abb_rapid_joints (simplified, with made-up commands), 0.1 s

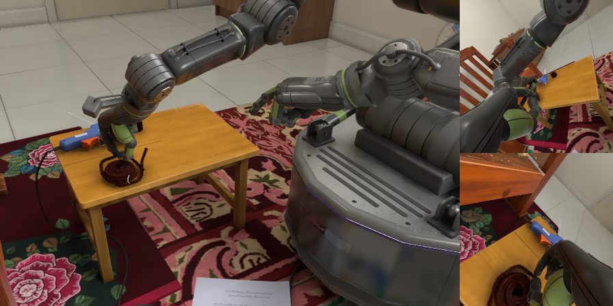R joints 31 9 -23 56 -18 -83 94, 542 -296 260, 1 -1 -100, 26 -97 1, 0, tips 18 35 107, 19 54 108, 7 43 66, -10 41 59, -22 41 52. L joints 43 33 -94 117 -3 -39 54, 323 -62 371, 19 -29 -94, -49 80 -35, 0, tips 33 -78 95, 28 -110 121, 5 -40 64, -10 -37 59, -22 -37 55. Torso joints 10. Camera 727 420 711, -45 -72 -52, -85 52 2
T_ROB_R: MoveAbsJ [30.6,9.2,-23.5,56.4,-18.4,-83.0,94.0], v10, fine, tool0;
T_ROB_R: g_MoveTo 0.0;
T_ROB_R: Set_thumb [17.7,35.0,106.6];
T_ROB_R: Set_index [18.8,54.0,107.8];
T_ROB_R: Set_middle [6.8,43.1,66.0];
T_ROB_R: Set_ring [-9.8,40.9,59.0];
T_ROB_R: Set_little [-22.0,41.1,52.3];
T_ROB_L: MoveAbsJ [42.5,32.6,-93.9,117.1,-3.0,-39.4,53.7], v10, fine, tool0;
T_ROB_L: g_MoveTo 0.0;
T_ROB_L: Set_thumb [33.0,-77.9,94.7];
T_ROB_L: Set_index [28.4,-109.8,121.5];
T_ROB_L: Set_middle [5.4,-40.2,63.7];
T_ROB_L: Set_ring [-9.5,-37.5,58.7];
T_ROB_L: Set_little [-21.6,-37.1,54.8];
Set_torso [10.1];

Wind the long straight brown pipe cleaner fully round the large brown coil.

T_ROB_R: MoveAbsJ [30.6,9.3,-23.4,56.4,-18.3,-82.9,93.9], v20, fine, tool0;
T_ROB_R: g_MoveTo 5.4;
T_ROB_R: Set_thumb [17.9,32.5,106.1];
T_ROB_R: Set_index [17.8,63.0,107.8];
T_ROB_R: Set_middle [5.8,43.1,74.0];
T_ROB_R: Set_ring [-10.5,40.7,62.1];
T_ROB_R: Set_little [-21.1,39.8,56.2];
T_ROB_L: Set_thumb [32.5,-77.2,94.4];
T_ROB_L: Set_index [28.3,-109.8,121.5];
T_ROB_L: Set_middle [5.4,-40.2,63.6];
T_ROB_L: Set_ring [-9.5,-37.6,58.6];
T_ROB_L: Set_little [-21.4,-37.1,54.7];
